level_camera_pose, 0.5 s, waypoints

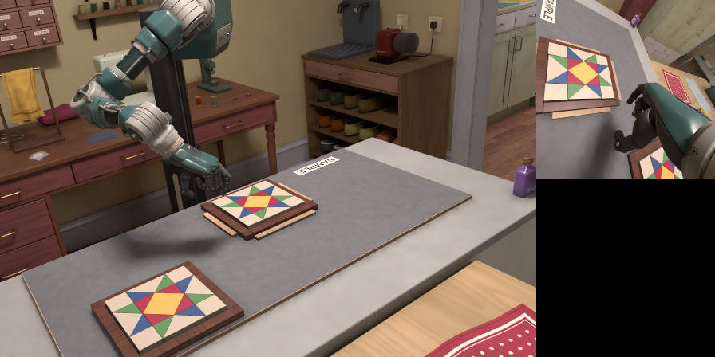R -193 532 1072, 0 100 1, 100 0 -2, 39, tips 15 10 115, 15 84 116, 6 43 75, -10 40 66, -22 39 59. Base. Camera 664, -4 42 90, 100 9 0
R452633518500600501600500498039t500500500i500500500m500500500r500500500l500500500 B500500500

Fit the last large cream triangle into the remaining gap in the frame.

R451633516500600500600500492039
